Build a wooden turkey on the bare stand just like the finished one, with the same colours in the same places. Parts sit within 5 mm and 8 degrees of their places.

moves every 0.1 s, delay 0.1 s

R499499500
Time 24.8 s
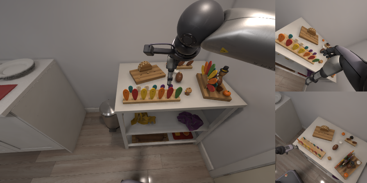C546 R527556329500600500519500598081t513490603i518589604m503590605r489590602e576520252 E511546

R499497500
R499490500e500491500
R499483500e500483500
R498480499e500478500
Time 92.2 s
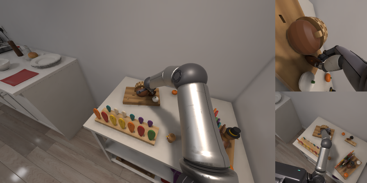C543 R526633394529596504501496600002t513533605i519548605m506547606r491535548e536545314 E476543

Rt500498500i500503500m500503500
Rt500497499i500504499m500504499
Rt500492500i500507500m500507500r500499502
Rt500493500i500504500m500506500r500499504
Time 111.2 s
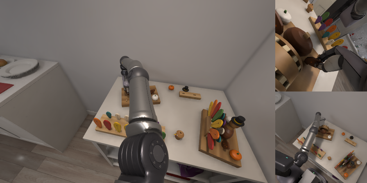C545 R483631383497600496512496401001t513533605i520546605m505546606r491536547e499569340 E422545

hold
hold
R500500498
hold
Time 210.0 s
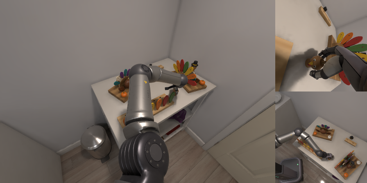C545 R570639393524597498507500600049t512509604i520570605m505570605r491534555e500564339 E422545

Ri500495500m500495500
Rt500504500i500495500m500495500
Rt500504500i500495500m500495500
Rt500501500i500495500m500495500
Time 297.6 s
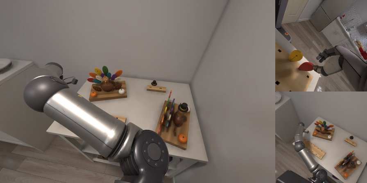C545 R402612331500600500483500401018t513524604i520554605m506555605r492534556e443547297 E422545

hold
R502499499
hold
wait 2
R499510500501499501500
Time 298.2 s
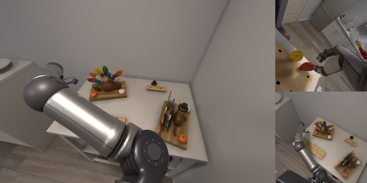C545 R402612331500600500483500402018t513524604i520554605m506555605r492534556e443547297 E422545

R499521501501498501500
R499526502e495517504
R500522501
R500513500
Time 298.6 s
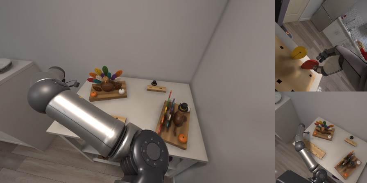C545 R402619332500600500484500401018t513524604i520554605m506555605r492534556e443550298 E422545

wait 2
R501499499
hold
Rt500503500i500496500m500496500
Ri500495500m500495500
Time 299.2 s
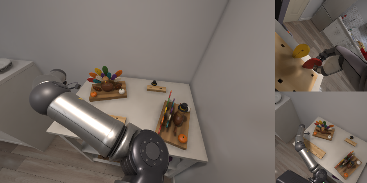C545 R402622332500600500484500401018t513524604i520554605m506555605r492534556e442553298 E422545

Rt500503500i500495500m500495500
Rt500503500i500495500m500495500
Rt500503500i500495500m500495500
Rt500503501i500495500m500495500
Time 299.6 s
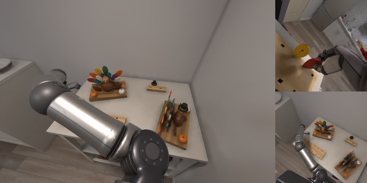C545 R402622332500600500484500401009t513528604i520549605m506549605r492534556e442553298 E422545

Rt500503501i500494500m500495500
Rt500501499i500498499m500499499
Rt501508497i499497498m499497498r500500499
Rt501514494i498494496m499495496r500500497
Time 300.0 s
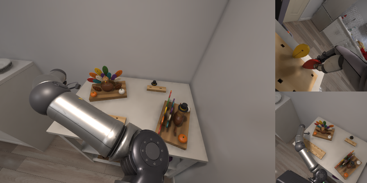C545 R402621332500600500484500401004t513528605i521545606m506545606r492534556e442553298 E422545

Rt502516494m499494497
Rt502517494i498493496m500493497
R501497498i498492497r500500498
R501487498t502515495r500500498
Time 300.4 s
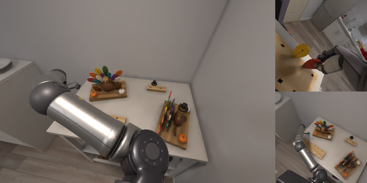C545 R402622332500600500484500401002t513530604i520544605m505544605r492534553e442553298 E422545

R502476500r500500498
R507468506500506499500
R514466514500512498500r500500498
R520468522499518497500e512483507
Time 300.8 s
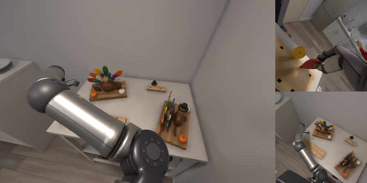C545 R402615332500600501483500401001t513531604i520544606m506544605r492534551e443549298 E422545

R523471527499521497500
R524474528498523497500r500501498
R524476527498523497500
R523478526498523497500
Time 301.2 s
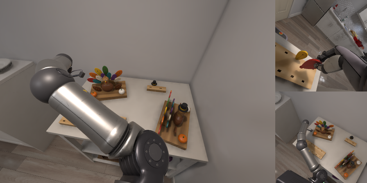C545 R409605341503600499460500408001t513531604i520544606m506544605r492534549e448543301 E422545

R523480526499523497500
R521482525499524498500r500501499e513491510
R521483524498524498500e512493509
R520484524498523498500
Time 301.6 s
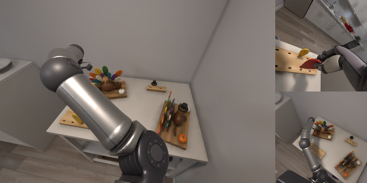C545 R417598351506600495436500423001t513531604i520544606m506544605r492535547e453539305 E422545

R520484524497523498500
R519484523497523498500
R519485523497523499500
R519485522498523499500
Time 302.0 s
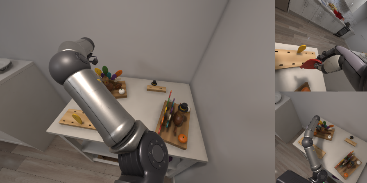C545 R423593358506599491419500442001t513531604i520544606m506544605r492536547e458536309 E422545

R519487522497523499500e511496508
R519487522497524499500e510498508
R519487523497524499500e510499508
R519487523497523499500
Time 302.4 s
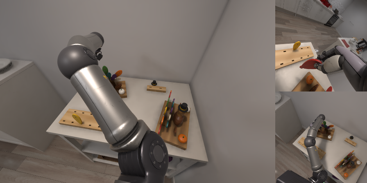C545 R430588366504599486406499467001t513531604i520544606m506544605r492536547e462535312 E422545

R519487523497523500500
R519489522497523500500
R519489523497523500500
R518489523497523501500
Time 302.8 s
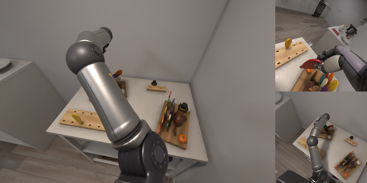C545 R437584376499598480400499499001t513531604i520544606m506544605r492536547e466533314 E422545

R518489523497523501500
R519490523497524501500e508500507
R519490523497524501500e507501507
R519492524498524501500e507502507
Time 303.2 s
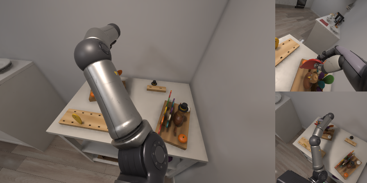C545 R443580384492597477404499527001t513531604i520544606m506544605r492536547e470533317 E422545

R519492525498523502500t503516494e509503508
R519493525498523502500
R520493526498523502500
R520495526498523502500
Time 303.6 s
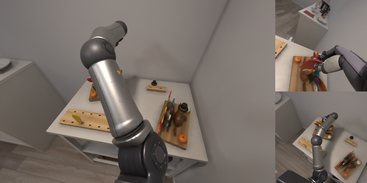C545 R450577393484596478416498554001t513531604i520544606m506544605r492536547e473534319 E422545

R519496527498523502500
R519499529498523503500
R518502530498524503500
R517507531499524503500
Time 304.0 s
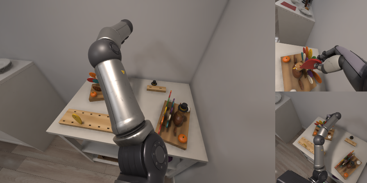C545 R456576404476595480434498575001t514531604i520544606m506544605r492536547e476535322 E422545

R515513530499524503500e503517513
R509523527499523503500e497519510
R503531523499523503500e490519507
R495538515500522503500
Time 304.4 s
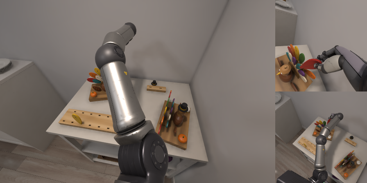C545 R461581415467594487458498591001t514531604i520544606m506544605r492536547e478541326 E422545

R490541508500521503500
R488538501500515502500
R490530498500509501500
R494518498
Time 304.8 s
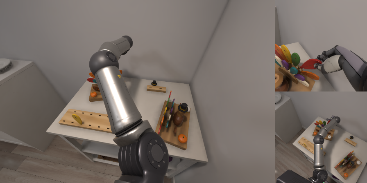C545 R459595419462592495482498598001t514531604i520544606m506544605r492536547e471545326 E422545

hold
hold
R500499498
hold
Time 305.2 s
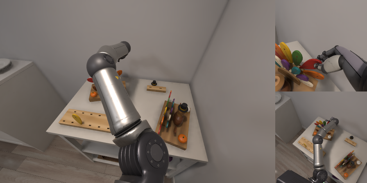C545 R457600419461592496485498599001t514531604i520544606m506544605r492536547e470546325 E422545

R499499499
R499501500500501498500
R499502501500501497500
R499502500500500497500
R499501499
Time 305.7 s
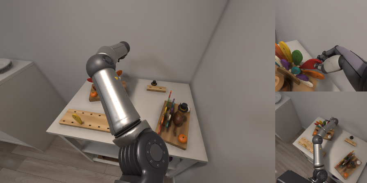C545 R457600420463593496486498599001t514531604i520544606m506544605r492536547e469547325 E422545

R499501499
R499502499
R499503499
R498504498
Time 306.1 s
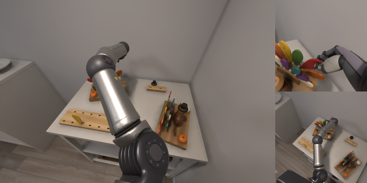C545 R456601420464593496485498599001t514531604i520544606m506544605r492536547e469548326 E422545

R497506498
R496508497
R496509498
R496509498e496508501
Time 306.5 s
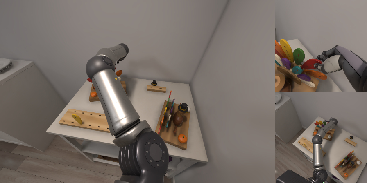C545 R455604419464593496485498599001t514531604i520544606m506544605r492536547e468549326 E422545

hold
hold
hold
R500499499
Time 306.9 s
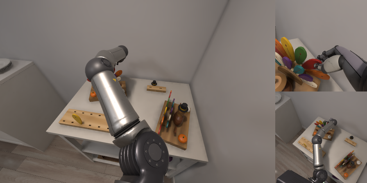C545 R454606419464593496485498599001t514531604i520544606m506544605r492536547e467550326 E422545

hold
Rt501512496i498494498m499495498
Rt500504499i499498499m499498499
Rt500499500i500501500m500501500
Rt500498500i500502500m500502500
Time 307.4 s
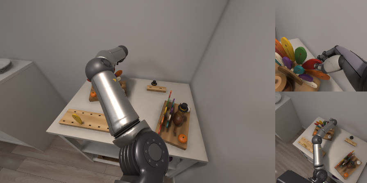C545 R454606419464593496485498599003t513530604i520545606m506545605r492536547e467550326 E422545

Rt500497500i500503500m501503500
Rt500496500i500504500m501504500
Rt500494500i500509500m500508500r500499504
Rt500497500i500507500m499507500
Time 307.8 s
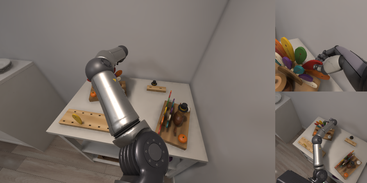C545 R454606419464593496485498599010t513526604i520549606m507549605r492536547e467550326 E422545

Rr500500505
Rm499502500r500499505
hold
Rt499500500r500499503
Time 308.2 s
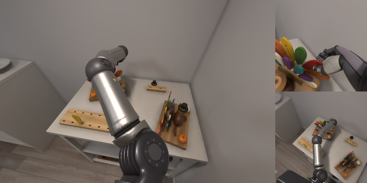C545 R454606419464593496485498599019t513524604i520555606m506555605r492535553e467550326 E422545

R501497498
R505487499
R508477498500499499500
R504474489501493498500
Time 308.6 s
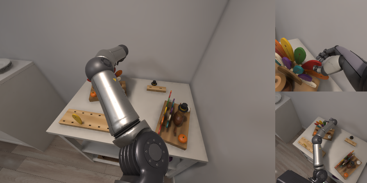C545 R455604419464593496485498599019t512524604i520555606m506555605r492534555e467550326 E422545

R498479478501486496500
R491486470502481494500
R488492468502479493500
R486495469502478493500e492489487
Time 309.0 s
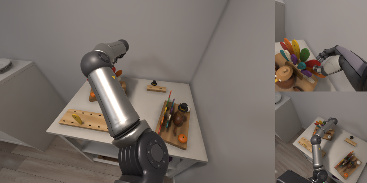C545 R454597412470595492469498595019t512524604i520555606m506555605r492534555e467543322 E422545

R486497471502478494500e493491488
R487498472503478494500e493492489
R488499473504478494500e494491489
R488499473504478494500e495492490
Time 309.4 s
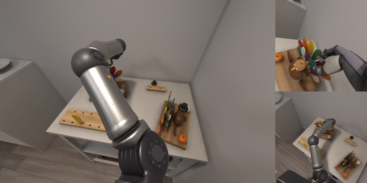C545 R450597402480597489445498584019t512524604i520555606m506555605r492534555e464539318 E422545

R488499474504478495500e495493490
R488500475504478495500
R489500476505479495500
R489500476505479496500
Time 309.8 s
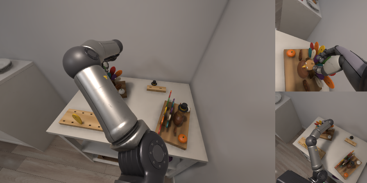C545 R446597394489599490425498566019t512524604i520555606m506555605r492534555e462536314 E422545

R489500476505478496500
R490500476506478496500
R490501477506478497500
R490501476506479497500e496495490
